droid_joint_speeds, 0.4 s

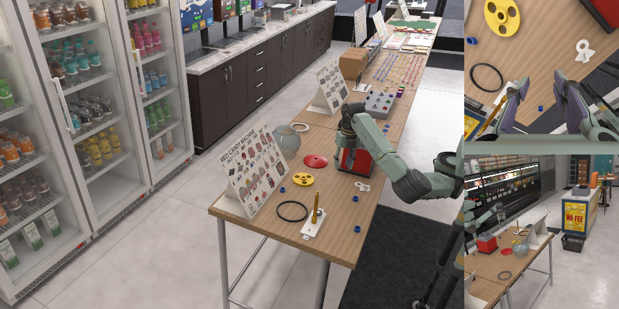R joints -71 110 61 104 65 112 11, 628 117 170, 1 5 -100, -80 -60 -4, 45. Torso joints 566. Base. Camera 409 1404 998, 44 -73 -53, -87 -50 -3

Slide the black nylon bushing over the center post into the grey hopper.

[-0.29, -0.04, 0.32, -0.17, 0.30, -0.22, 1.79, 0.63, -0.002, 0.000, 0.000, 0.000]
